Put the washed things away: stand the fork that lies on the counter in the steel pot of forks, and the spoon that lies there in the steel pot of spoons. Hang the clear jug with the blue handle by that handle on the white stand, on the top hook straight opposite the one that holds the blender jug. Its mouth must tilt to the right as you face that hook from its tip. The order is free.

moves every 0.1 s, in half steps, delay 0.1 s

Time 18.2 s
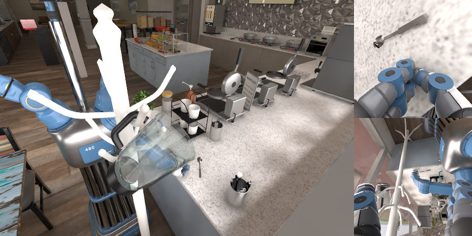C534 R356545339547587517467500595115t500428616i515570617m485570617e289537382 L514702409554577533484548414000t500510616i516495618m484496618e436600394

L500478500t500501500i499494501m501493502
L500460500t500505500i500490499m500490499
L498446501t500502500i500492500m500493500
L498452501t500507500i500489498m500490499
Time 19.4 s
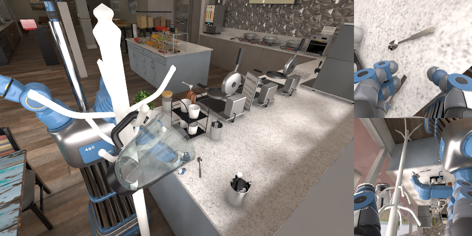C534 R356545339547587517467500595115t500428616i515570617m485570617e289537382 L514690409554577533484548414044t500534616i515468617m485468617e434589393

Lt500518505i500482504m500482504
Lt500528503i500470502m500470502
Lt500530499i500468499m500469499
Lt500522496i500478497
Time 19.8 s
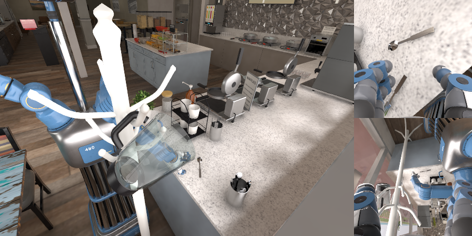C534 R356545339547587517467500595115t500428616i515570617m485570617e289537382 L514690409554577533484548414081t500553621i515449622m485449622e434589393

Lt500515495i500486496m500486496
hold
hold
L508498499503504508500t500500499i500501499m500501499
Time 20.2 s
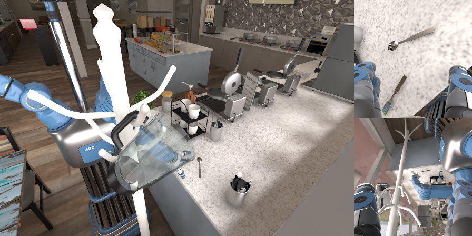C534 R356545339547587517467500595115t500428616i515570617m485570617e289537382 L514690409554577533484548414115t500571616i515431618m485431618e434589393

L518494496508510516500t500493500i500507500m500507500
L530490494510516530500t500488500i500511500m500511500e587456545
L540486495511522540500t500489500i500511500m500511500e611452566
L547482501510528543500t500489499i500510499m500510499e610464577
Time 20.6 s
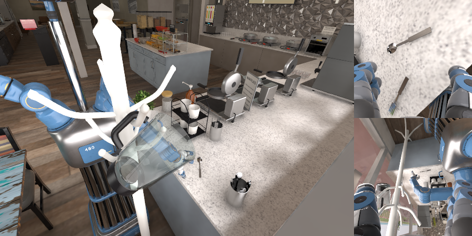C534 R356545338547587517467500595115t500428616i515570617m485570617e288536382 L519688408543584534468549419102t500564617i515439618m485439618e451581402

L545486508508534542500t500489499i500510499m500510499e594478578
L540492518504538537500t500489500i500510500m500510500e584486581
L533498529499542534500t500488497i500512497m500512497e573490579
L528502539496546531500t500488495i500512495m500512495e562490578
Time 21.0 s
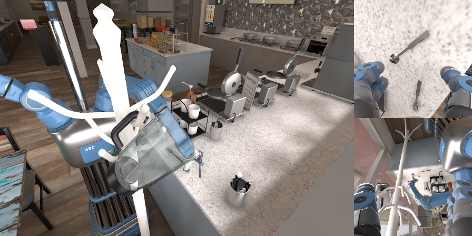C534 R356545339547587517467500595115t500428616i515570617m485570617e288536382 L528686410525592529434539435079t500551616i515450617m485450617e470578420

L525506544492548528500t500488493i500512493m500512493
L524508547490548527500t500488494i500513494m500513494
L524508547489550525500t500497500i500502500m500502500
L524508547488550521500t500491497i500507498m500507498
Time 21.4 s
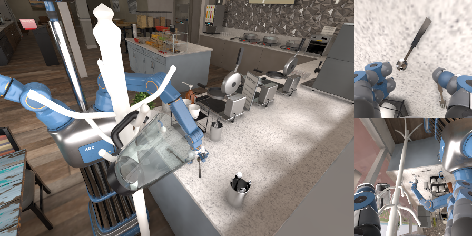C534 R356545339547587517467500595115t500428616i515570617m485570617e288536382 L534688420513598517409519463051t500538610i515464611m485464611e482578438

L524510547487550519500t500497498i500503498m500503498
L523512545487548517500m500503498
L520520540486542515500t500499499i500502499m500502499
L513538525491528510500t500499500i500502500m500502500
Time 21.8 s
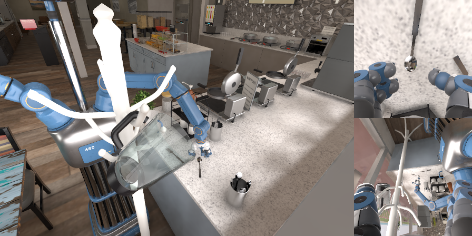C534 R356545339547587517467500595115t500428616i515570617m485570617e288536382 L539690430503600504400503498044t500534608i515467609m485467610e488584455

L506552513495516504500
L501548504
L501532502
L500516500
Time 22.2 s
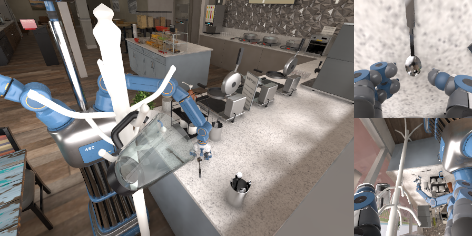C534 R356545339547587517467500595115t500428616i515570617m485570617e288536382 L540700433500600500400500508041t500533608i515469610m485469610e489594457

hold
hold
hold
L499506503
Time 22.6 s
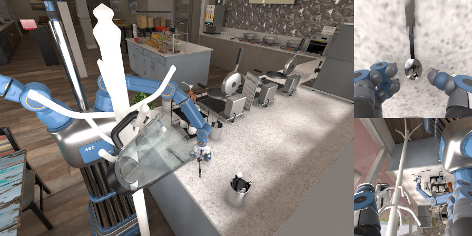C534 R356545339547587517467500595115t500428616i515570617m485570617e288536382 L540701433500600500400500508041t500533608i515469610m485469610e489594457

L499514504500498500500
L499518504
L499518503
L498518501
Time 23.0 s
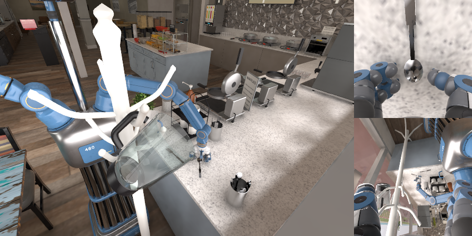C534 R356545339547587517467500595115t500428616i515570617m485570617e288536382 L540704433500600501400500507041t500533608i515469610m485469610e489598457

L500516500
L500516500
L500518500
hold
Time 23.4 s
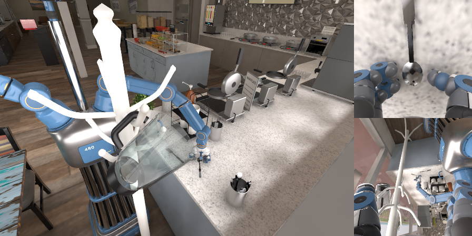C534 R355545339547586516467500595115t500428616i515570617m485570617e288536382 L540706433500600500400500508040t500532607i515469610m485469610e489599457

hold
Lt500501502
L502516499499500498500
Lt500501503
L500514500
L500506500m500499499
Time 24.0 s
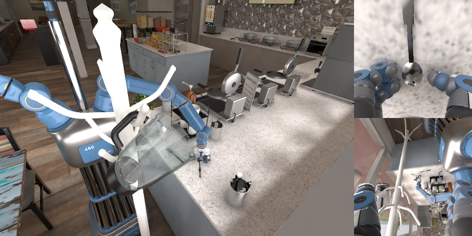C534 R355545339547586516467500595115t500428616i515570617m485570617e288536382 L540706433499600500400499508040t500532607i515469610m485469610e489600457

L502498499t500499502i500503500m500503500
L500498500t500496501i500505500m500505500
Lt500494500i500505500
Lt500494499i500505500m500505500
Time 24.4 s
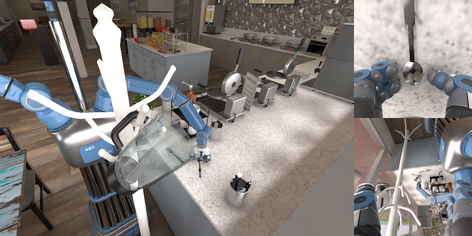C534 R356545339547587517467500595115t500428616i515570617m485570617e288536382 L540705433500600500400500508036t500531609i515472610m485471610e489598457

L500500500t500494500i500505500m500505500
Lt500494500i500505500m500505500
Lt500495500i500505500m500505500
Lt500494500i500506500m500505500
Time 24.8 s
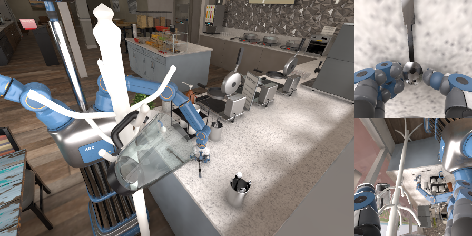C534 R356545339547587517467500595115t500428616i515570617m485570617e288536382 L540705433500600500400500508025t500524608i515476610m485476610e489598457

Lt500498499i500502499m500501499
Lt500497498i500503498m500502498
Lt500497497m500502498
Lt500496498i500504498m500504499
hold
L501500502
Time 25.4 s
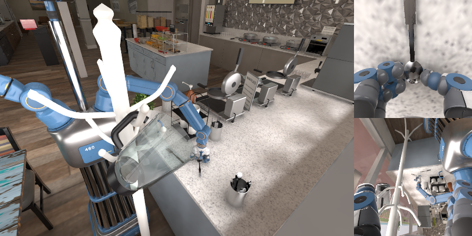C534 R356545339547587517467500595115t500428616i515570617m485570617e288536382 L540705433500600500400500508021t500521607i515478610m485478610e489598457

L501498502
L500496500
L500490500t500497498i500504498m500503498
L500476500t500496498m500503498
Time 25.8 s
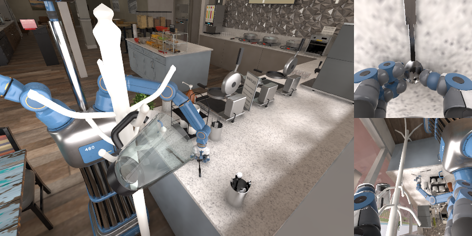C534 R356545339547587517467500595115t500428616i515570617m485570617e288536382 L540704433500600500400500508019t500521608i515479609m485479610e489596457

L500464500t500495497m500504498
L498458501i500504498
L498458501t500494497
L500468500t500494496i500505497
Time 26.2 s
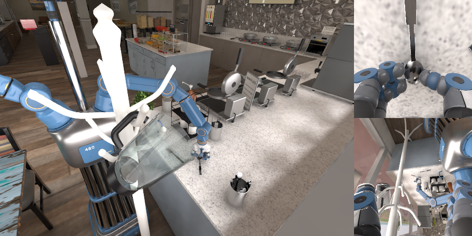C534 R356545339547587517467500595115t500428616i515570617m485570617e288536382 L540698433500600500400500508019t500521608i515479609m485479610e489590457

L500480500t500493496m500505497
L500490500
hold
Lt500492495i500507497m500506497
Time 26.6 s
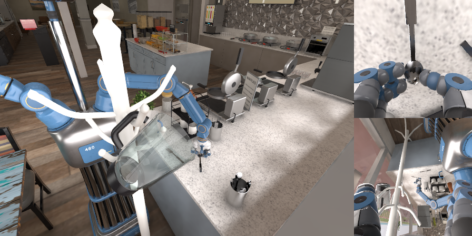C534 R356545339547587517467500595115t500428616i515570617m485570617e288536382 L540693433500600500400500508019t500521608i515479610m485479610e489586458

hold
L500498500t500491494i500507496m500507496
L505490490497508497500
L513478475493518492500
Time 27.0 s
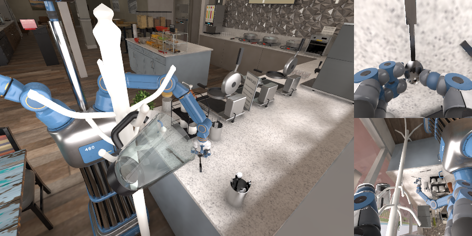C534 R356545339547587517467500595115t500428616i515570617m485570617e288536382 L540693433501600500400501508019t500521608i515479610m485479610e489585458

L521464457489530485500
L527452442486542477500
L533446434485546473500
L532446432487546473500
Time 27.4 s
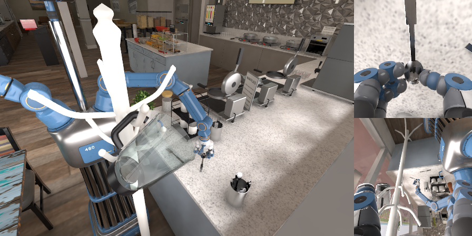C534 R356545339547587517467500595115t500428616i515570617m485570617e288536382 L546684422513599489407516533019t500521608i515479610m485479610e488579458

L532446432490546470500
L533444434491546467500
L531444437493544466500
L530444439494542464500
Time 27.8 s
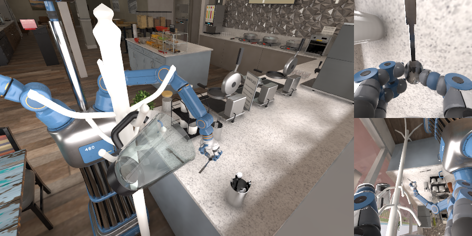C534 R356545339547587517467500595115t500428616i515570617m485570617e288536382 L553672408529592475430538560019t500521608i515479610m485479610e487575457

L527444442495540461500
L526446447497536459500
L526444451501534458500
L525444454502532455500
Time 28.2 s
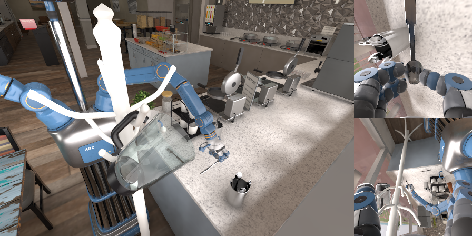C534 R356545339547587517467500595115t500428616i515570617m485570617e288536382 L558661396544582463461554574019t500521608i515479610m485479610e486571456

L521446457503530453500
L520446459505528452500
L519442462507524451500
L520442466508522449500
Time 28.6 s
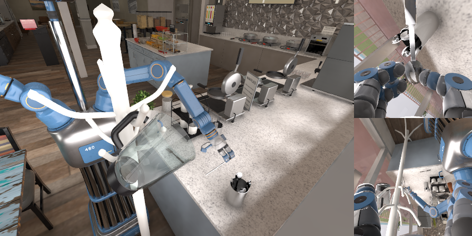C534 R356545339547587516467500595115t500428616i515570617m485570617e288536382 L564648386561562452505558581018t500521608i515479610m485479610e478564439

L521438468509518446500
L520442470512514447500
L520442470513512445500
L520444470513510445500
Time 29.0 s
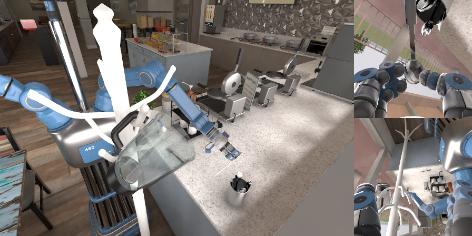C534 R356545339547587516467500595115t500428616i515570617m485570617e288536382 L568637379573542447533546582018t500520608i515480610m485479610e471565427

L519444468515506444500
L517448469516504446500
L516460473515502451500
L516480478511498458500
